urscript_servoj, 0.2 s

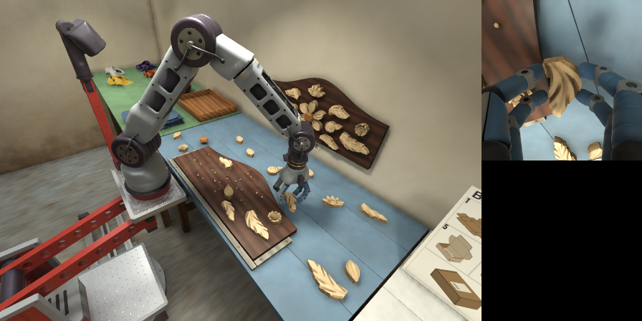R joints 46 32 104 0 43 -24, 688 -396 73, 1 -1 -100, 93 -37 1, 37, tips 19 -27 146, 18 27 146, -18 26 146, -18 -26 146. Torso joints 348. Base. Camera 203 -753 669, 47 64 -60, 81 -58 1
servoj([0.7994, 0.5580, 1.8148, 0.0008, 0.7549, -0.4188])
rq_move(179)
set_thumb([0.019, -0.027, 0.146])
set_index([0.018, 0.027, 0.146])
set_middle([-0.018, 0.026, 0.146])
set_ring([-0.018, -0.026, 0.146])
set_torso([0.348])
set_base([0.000, 0.000, 0.0000])

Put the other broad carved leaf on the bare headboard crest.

servoj([0.7645, 0.4555, 2.0019, 0.0125, 0.6779, -0.6199])
rq_move(210)
set_thumb([0.019, -0.017, 0.144])
set_index([0.018, 0.014, 0.143])
set_middle([-0.018, 0.012, 0.143])
set_ring([-0.018, -0.013, 0.143])
